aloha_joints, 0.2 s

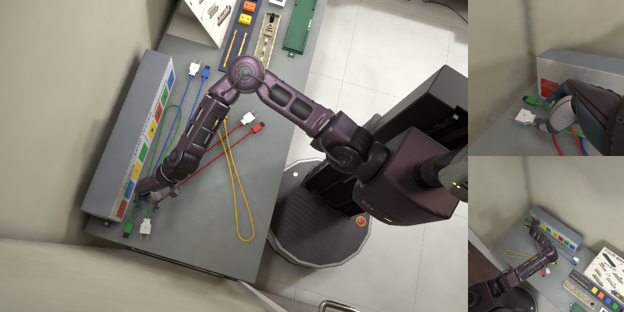R joints 22 98 -45 100 -132 28 -66, 469 -507 891, 53 32 -79, 48 -88 -4, 15, tips 13 20 104, 13 59 106, 5 37 62, -8 34 56, -18 33 50. Torso joints 589. Base. Camera 474 -284 1915, -26 -11 -96, -59 80 6
[0.384, 1.715, -0.783, 1.746, -2.303, 0.481, -1.153, 0.19, 0.013, 0.020, 0.104, 0.013, 0.059, 0.106, 0.005, 0.037, 0.062, -0.008, 0.034, 0.056, -0.018, 0.033, 0.050, 0.589, 0.000, 0.000, 0.000]

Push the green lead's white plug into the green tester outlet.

[0.371, 1.663, -0.779, 1.712, -2.365, 0.487, -1.193, 0.18, 0.013, 0.020, 0.104, 0.013, 0.059, 0.105, 0.005, 0.037, 0.063, -0.009, 0.034, 0.056, -0.018, 0.033, 0.050, 0.589, 0.000, 0.000, 0.000]
